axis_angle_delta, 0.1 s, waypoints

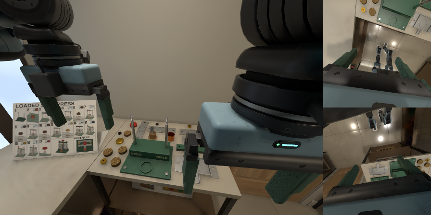R 288 -82 338, 0 0 -100, 0 100 0, 110. L 382 205 368, 0 0 -100, 0 -100 0, 110. Base. Head 5 27. Camera 194 9 508, 89 8 -45, 9 -100 0

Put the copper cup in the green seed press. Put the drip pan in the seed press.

right position: -0.1 -0.1 0.0
left position: -0.1 -0.1 0.0
base: 9.2 5.0 -1.6
